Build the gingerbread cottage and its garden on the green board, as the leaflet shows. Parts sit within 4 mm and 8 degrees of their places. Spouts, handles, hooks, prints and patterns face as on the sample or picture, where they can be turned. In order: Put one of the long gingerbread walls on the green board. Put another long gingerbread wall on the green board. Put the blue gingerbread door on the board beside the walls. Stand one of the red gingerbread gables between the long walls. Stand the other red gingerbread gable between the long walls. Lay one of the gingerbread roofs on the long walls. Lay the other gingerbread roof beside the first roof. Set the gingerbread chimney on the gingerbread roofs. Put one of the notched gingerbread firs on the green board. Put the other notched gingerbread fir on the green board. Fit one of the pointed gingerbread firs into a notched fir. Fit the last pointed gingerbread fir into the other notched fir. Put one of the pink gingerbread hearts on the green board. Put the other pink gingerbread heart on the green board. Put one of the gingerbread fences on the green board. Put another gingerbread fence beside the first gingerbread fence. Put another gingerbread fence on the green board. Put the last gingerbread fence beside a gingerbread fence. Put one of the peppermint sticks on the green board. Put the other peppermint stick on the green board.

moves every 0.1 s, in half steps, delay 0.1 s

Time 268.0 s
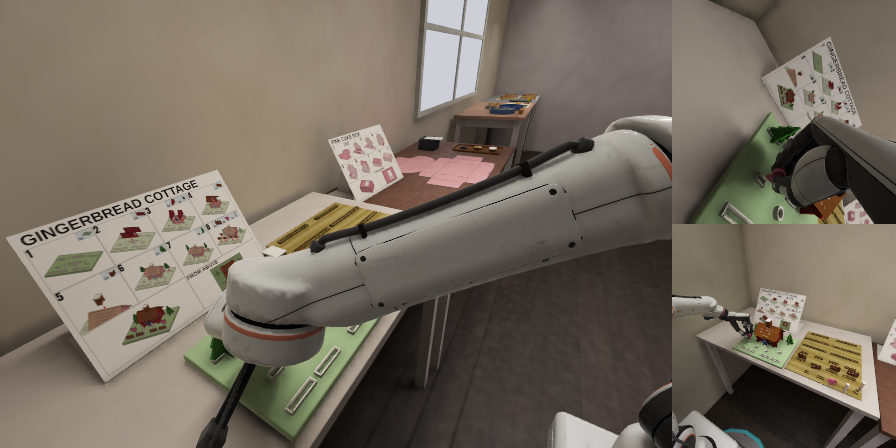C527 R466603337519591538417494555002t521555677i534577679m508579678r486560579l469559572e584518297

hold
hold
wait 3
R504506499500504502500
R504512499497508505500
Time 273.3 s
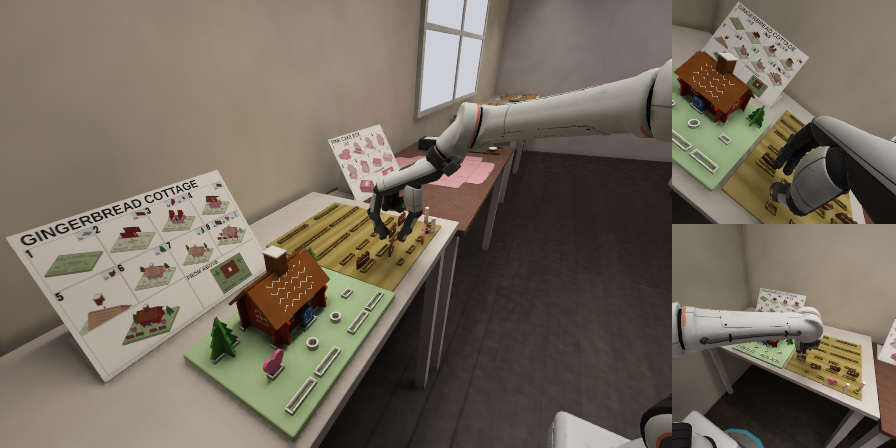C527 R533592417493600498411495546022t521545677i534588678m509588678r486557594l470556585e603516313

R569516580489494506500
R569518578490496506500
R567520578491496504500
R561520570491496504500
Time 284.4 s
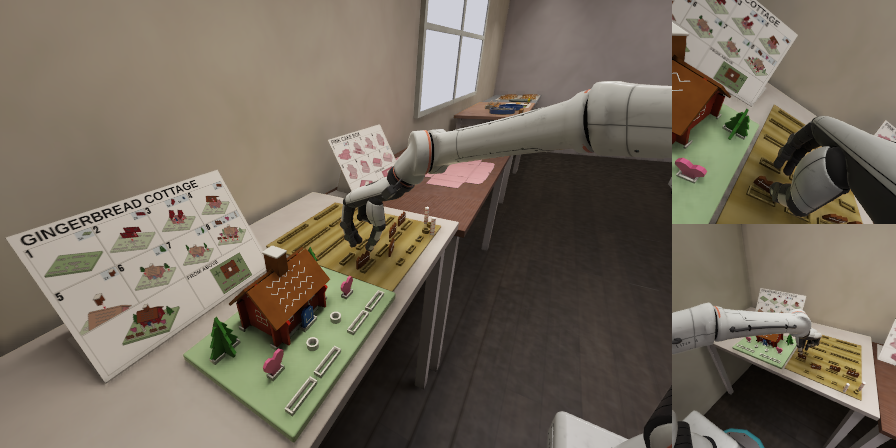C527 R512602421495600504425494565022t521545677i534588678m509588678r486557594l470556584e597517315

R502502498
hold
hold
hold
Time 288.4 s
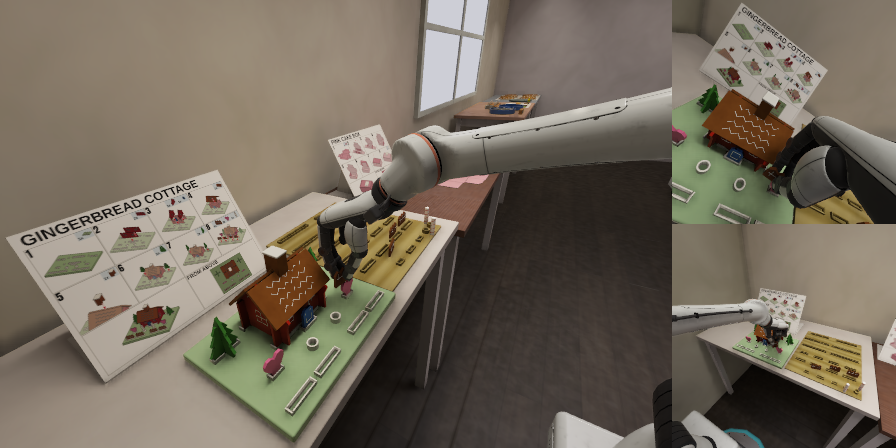C527 R496595374494600502421494562001t521554677i534577678m508577678r486560580l469559573e610515295

R467502399496494501500r500502499l500501499
R467504399496494501500
R465504396496494501500
R465508396496496501500
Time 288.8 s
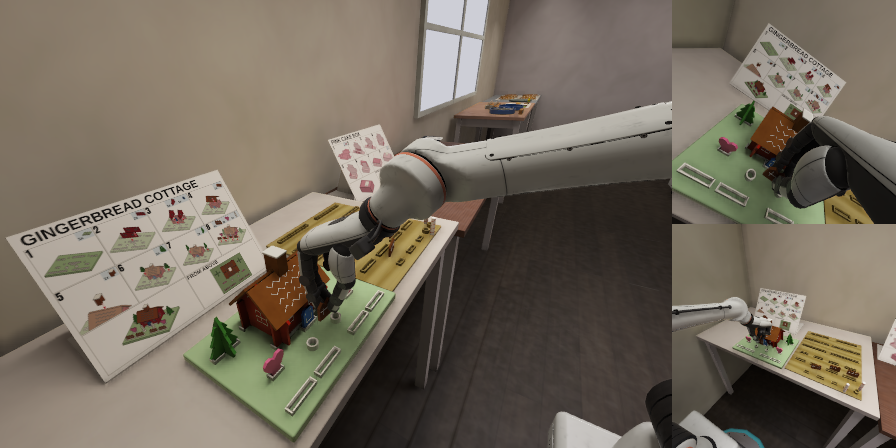C527 R488595352493600500419494559001t521554677i534577678m508577678r486561580l469560572e615515294

R467512399495496503500
R468518409495494503500
R471524418496494501500
R482528443
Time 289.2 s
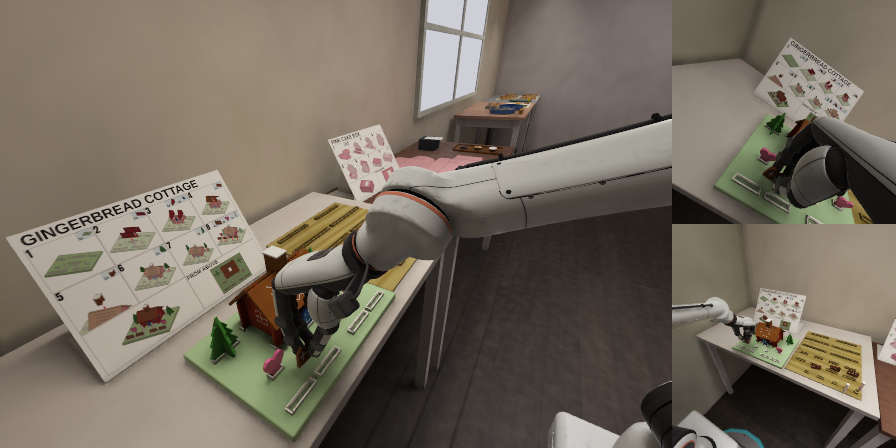C527 R481599331492600498417495556001t521554677i534577678m508577678r486561580l469560572e614515295

R491528467
R497520485
R499510496
R500504500498498502500
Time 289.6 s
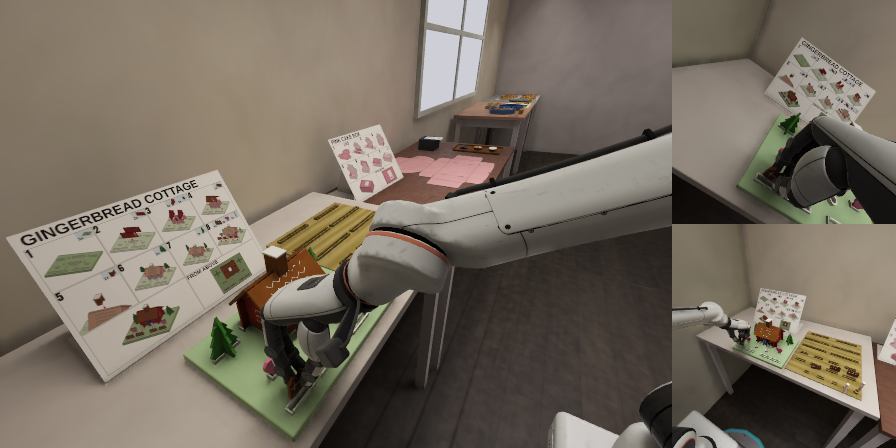C527 R480604327492600498417495556001t521554677i534577678m508577678r486561580l469560572e613515296

hold
hold
hold
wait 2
R503498503
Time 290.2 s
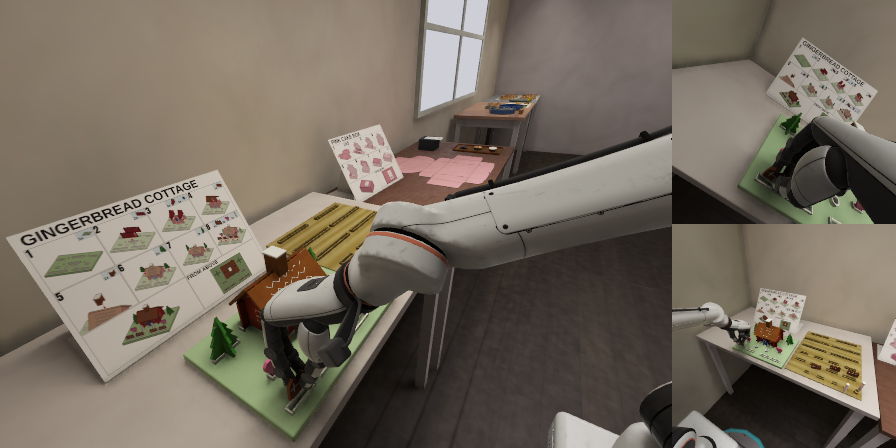C527 R479604327492600497417495555001t521554677i534577678m508577678r486561580l469560572e613515296

hold
hold
hold
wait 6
R498508500500496500500
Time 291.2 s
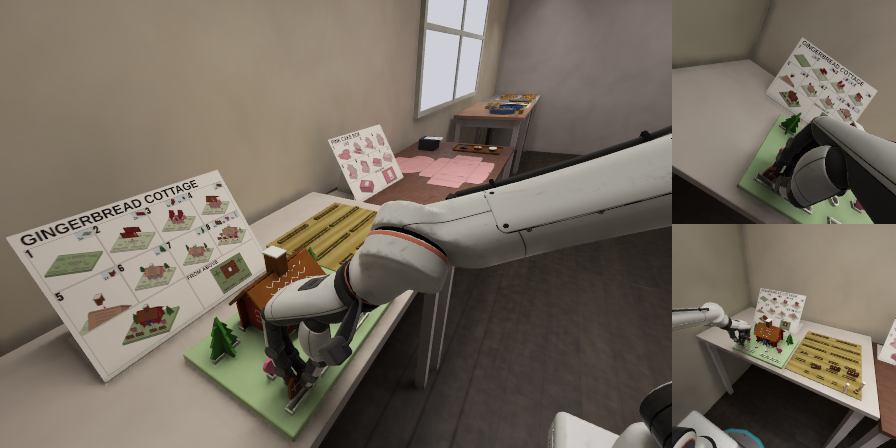C527 R480604327492600497417495555001t521554677i534577678m508577678r486561580l469560572e613515296

R497514497500492500500
R498518500
R502514500
R502510500498500502500
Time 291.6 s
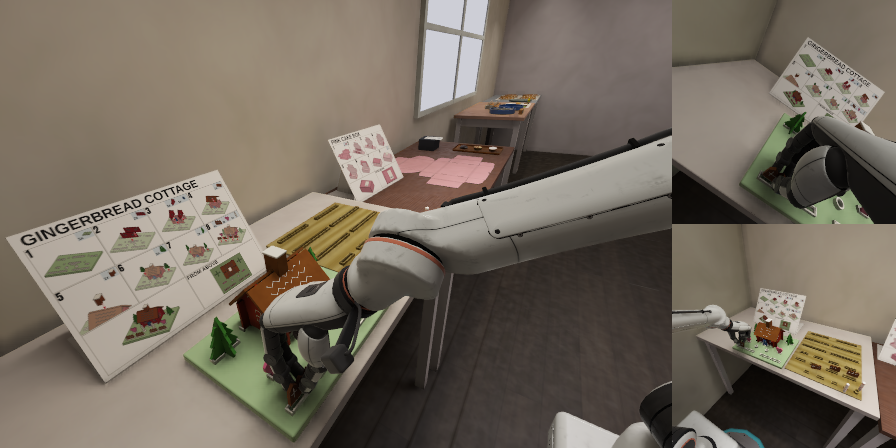C527 R479608326492600496415495552001t521554677i534577678m508577678r486561580l469560572e611515296

R502506500
R503504503502500500500
R503504503505500497500
R500504498507500495500
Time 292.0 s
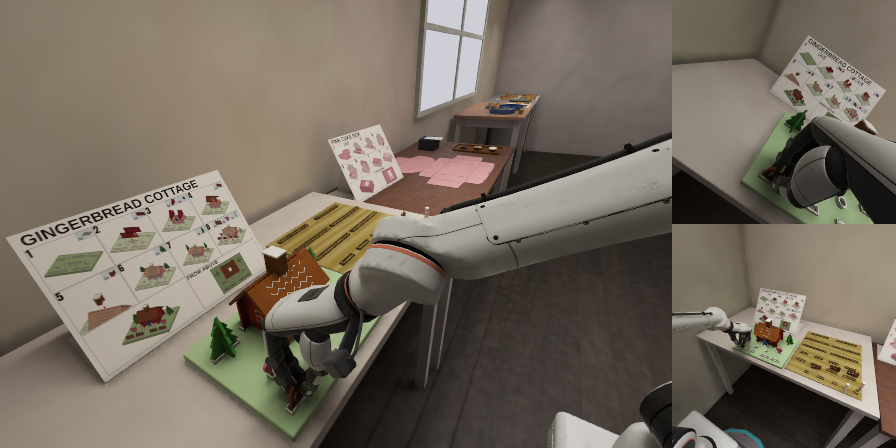C527 R479609327493600497415495552001t521554677i534577678m508577678r486561580l469560572e611515296

R498508498510500494500
R498506498507500495500
R498502498505500497500
hold
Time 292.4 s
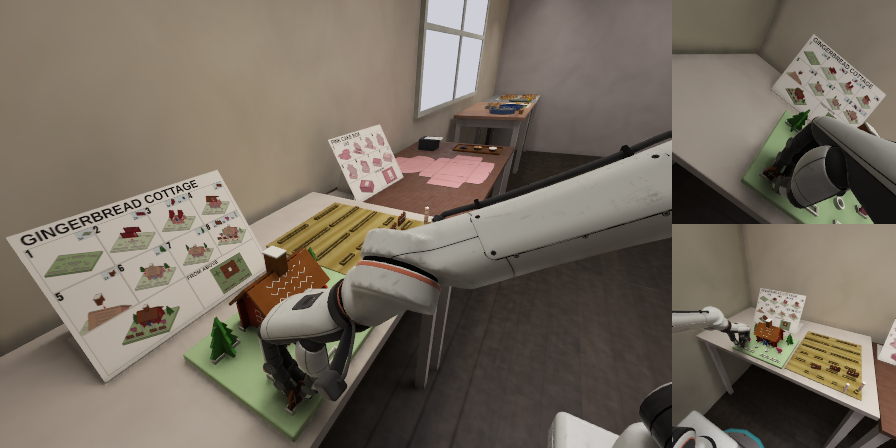C527 R479610326496600502415495552001t521554677i534577678m508576678r486561580l469560572e609514297

hold
R502500500t500508498i499496499m500496499
R502498500t500503499i500499499m500499499
Rt500499500i500501500m500501500
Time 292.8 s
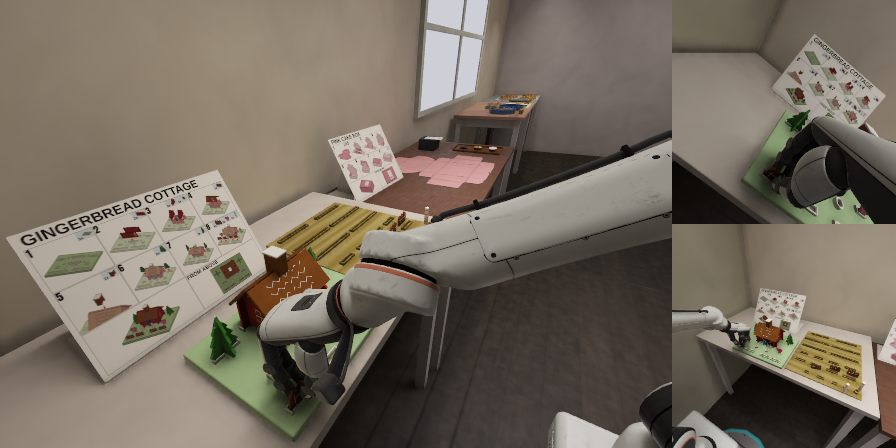C527 R479610326496600503415495552002t521554677i534578678m509577678r486561580l469560572e609515297

Rt500499500i500501500
Rt500498500i500502500m500502500
Rt500498500i500503500m500502500
Rt500495500i500506500m500507500r500499502l500499502
Rt500495500i500506500m500507500r500500505
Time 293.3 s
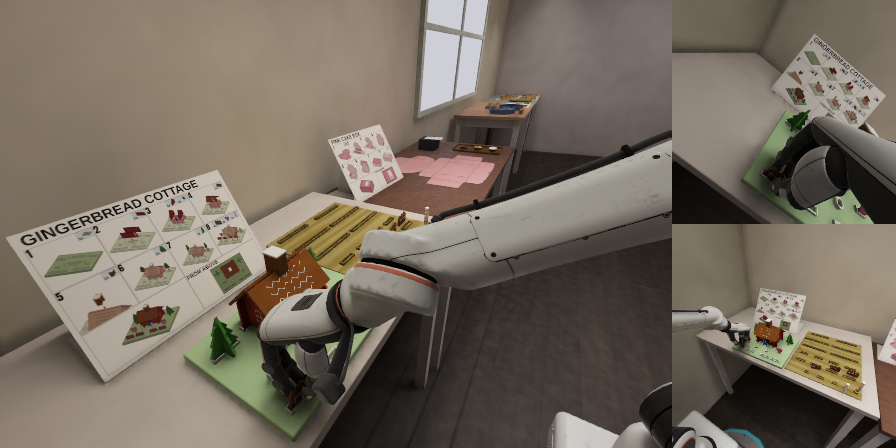C527 R479610326496600503415495552008t521551677i534581678m509580678r486561580l469560572e609515297

Rr500497508l501497507
Rr500498505l501498504
R502496500r500496506l501498507
R502482500r500498505l501499506
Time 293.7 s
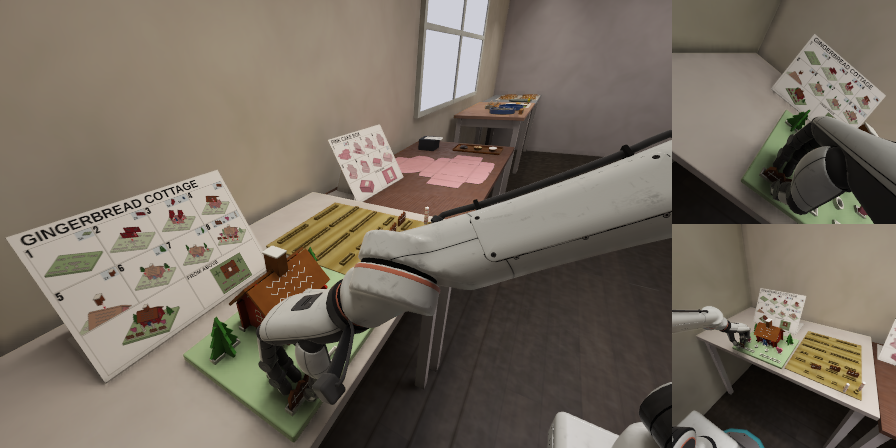C527 R479610326496600503415495552018t521547677i534586678m509586678r486558587l469557578e609515297

R502462502l501499506
R505438507r500500503
R509424516t500498500i499502500m500502500r500501502
R522428540500498500500
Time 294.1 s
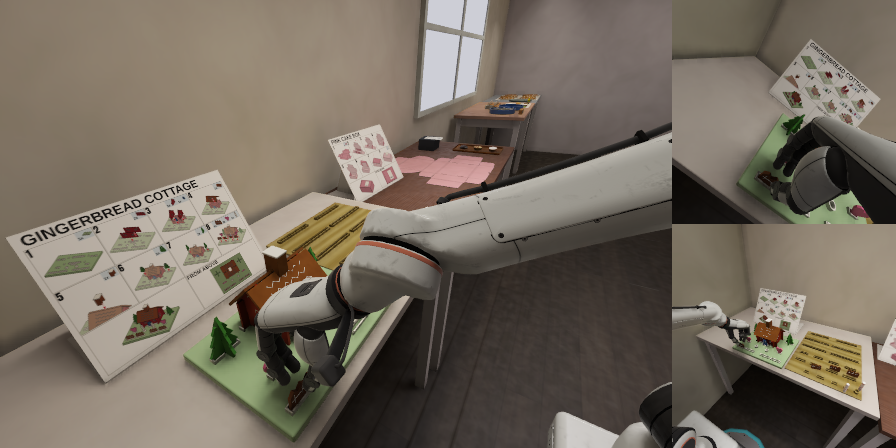C527 R479600327496600503415495552018t521547677i534586678m509586678r486556593l470555585e613515296

R533444566500496500500
R542470583
R546488590500496500500
R550500593500496500500
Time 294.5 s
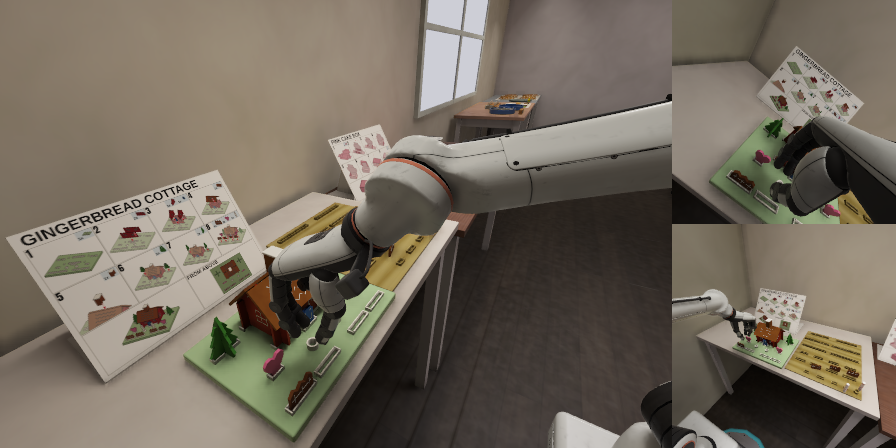C527 R487590342496600502413495550022t521545677i533588678m509588678r486557594l470555585e617515293

R548502592500496500500
R548502592502496500500
R548502592502496498500
R548502592502496498500
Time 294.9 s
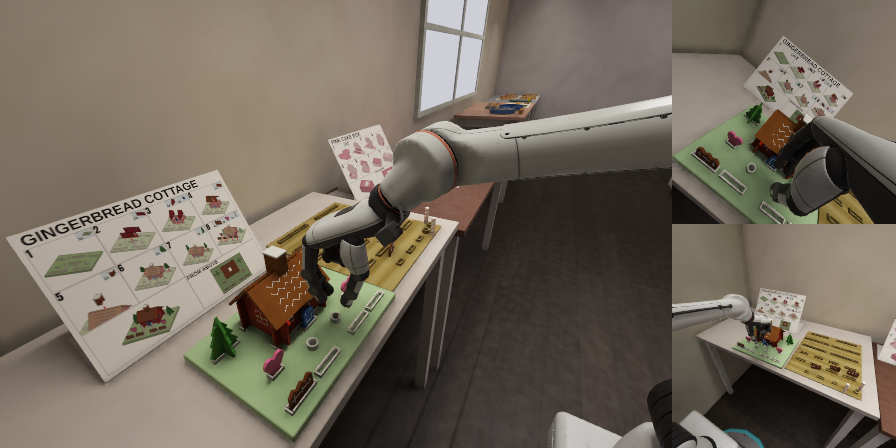C527 R497591362495600502412495547022t521545677i533588678m509588678r486557594l470555585e615515292

R548504592502496500500
R548504592502496500500
R548502590
R546502590500496498500
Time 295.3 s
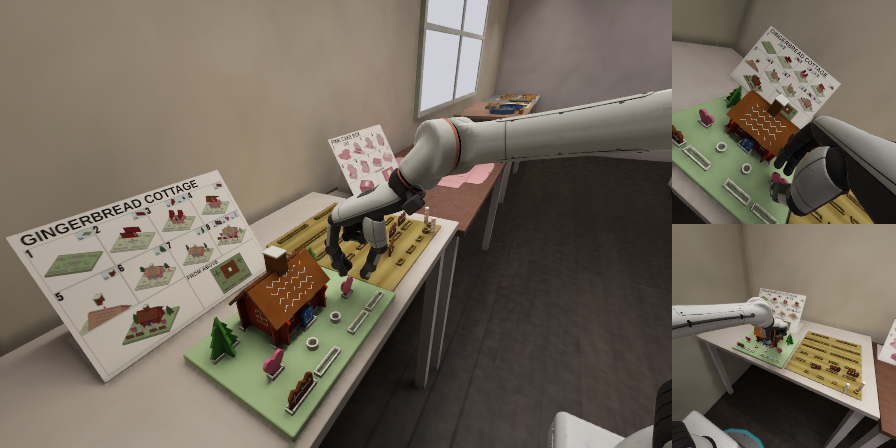C527 R507592382495600502410494544022t521545677i533588678m509588678r486557594l470555585e609515295

R548504592
R548504592502496500500
R546504590502496500500
R546506590502496500500
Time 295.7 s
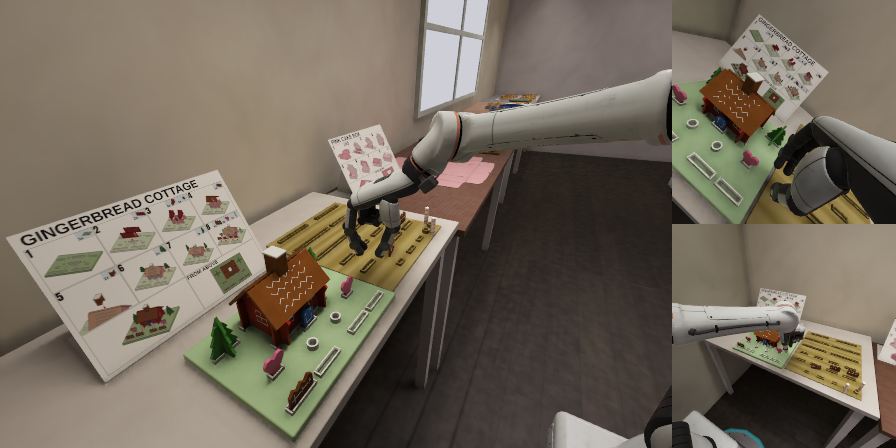C527 R515592400495600502409494541022t521545677i533588678m509588678r486557594l470555585e604515303

R548510590
R548512590502496500500
R545514587
R540522578500498500500
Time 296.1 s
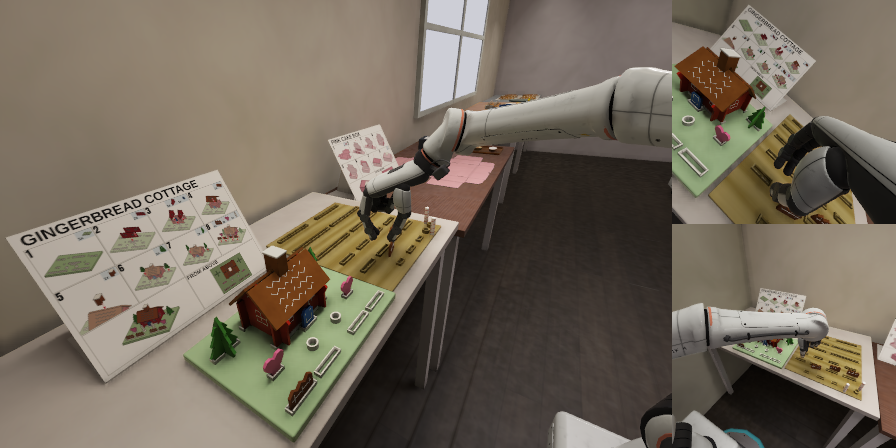C527 R525594420494600502408494538022t521545677i533588678m509588678r486557594l470555585e600517316

R535526567500498498500
R523526544502498498500
R513522523
R507516508502500500500
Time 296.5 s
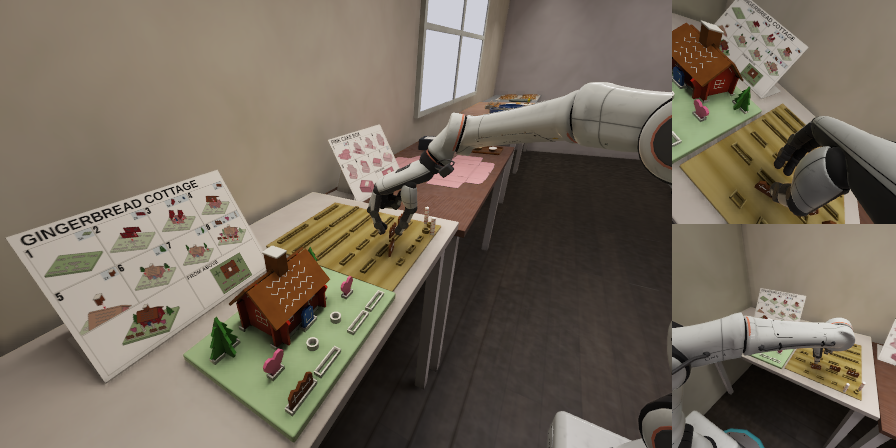C527 R533600434494600501407494536022t521545677i533588678m509588678r486557594l470555585e598521329

R502508500
hold
hold
R500498498
